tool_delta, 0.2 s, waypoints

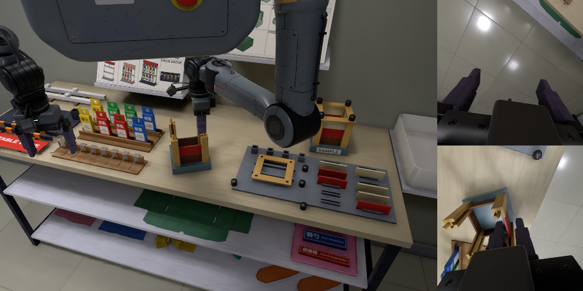R -62 573 846, -1 100 0, 14 0 -99, 20. L -446 505 645, 0 100 0, 99 0 12, 94. Base. Camera 1555, -1 61 79, 100 1 0

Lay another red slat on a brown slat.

R548517514500501505500 L500500500 B500500500
